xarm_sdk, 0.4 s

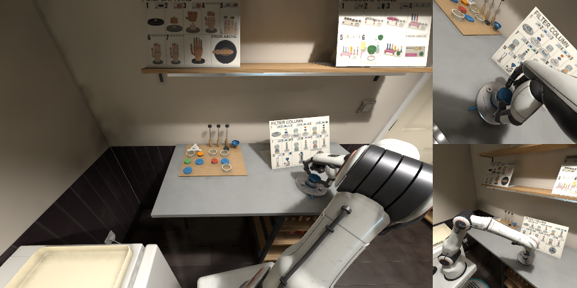R 453 -453 967, 2 0 -100, 98 22 2, 29, tips 23 33 157, 24 101 157, 9 64 89, -14 61 80, -32 59 73. Base. Camera 28 139 1553, 81 -14 -57, -17 -99 0
arm.set_servo_cartesian([452.7, -453.4, 967.4, 178.7, 0.2, 102.4])
arm.set_gripper_position(178)
arm.move_thumb(23.2, 32.6, 156.6)
arm.move_index(23.6, 100.9, 157.4)
arm.move_middle(9.1, 64.2, 89.3)
arm.move_ring(-14.1, 60.9, 79.8)
arm.move_little(-31.6, 59.2, 72.6)
base.move(0.0, 0.0, 0.0)

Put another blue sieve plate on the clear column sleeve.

arm.set_servo_cartesian([452.9, -451.9, 967.4, 178.7, 0.2, 102.4])
arm.set_gripper_position(84)
arm.move_thumb(23.9, 43.3, 153.0)
arm.move_index(24.8, 91.5, 154.2)
arm.move_middle(9.1, 64.2, 89.2)
arm.move_ring(-14.3, 60.8, 80.0)
arm.move_little(-31.1, 59.2, 72.7)
base.move(0.0, 0.1, 0.0)
